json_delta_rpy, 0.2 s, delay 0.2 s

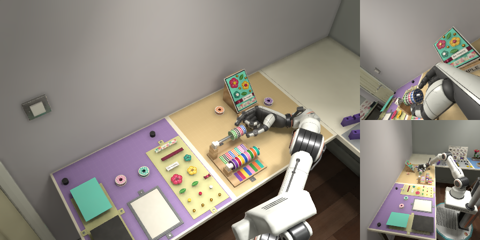R 570 -221 900, -14 98 -14, 99 14 0, 32, tips 21 29 177, 21 104 178, 9 61 100, -14 58 86, -31 57 78. Base. Camera -205 461 2147, 58 -27 -77, -43 -90 0

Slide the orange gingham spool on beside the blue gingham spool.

{"arm": {"grip": 0.23, "middle": {"middle_x": 0.8, "middle_y": 1.1, "middle_z": 2.1}, "ring": {"ring_x": 0.1, "ring_y": 0.7, "ring_z": 2.1}, "little": {"little_x": 0.7, "little_y": -1.5, "little_z": 2.3}}}
